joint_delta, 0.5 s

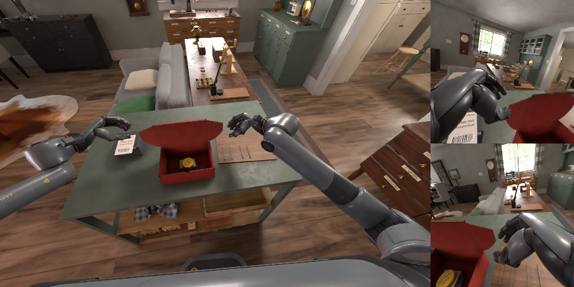R joints 15 47 -28 118 43 -45 65, 585 -106 183, 7 70 -71, 100 -7 3, 30, tips 17 23 124, 26 70 124, 6 70 125, -15 70 121. L joints -2 83 -27 106 14 16 109, 570 303 223, 27 -78 -57, -95 -13 -28, 30, tips 17 -24 124, 26 -70 125, 6 -70 124, -15 -70 121. Torso joints 699. Base. Head -4 50. Camera 127 -5 649, 64 -4 -77, -7 -100 0

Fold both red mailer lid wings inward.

R528447512441545552506501t500500500i500501500m500500500r500500500 L592558392549556385625501t500500500i500501500m500500500r500500500 B500500500
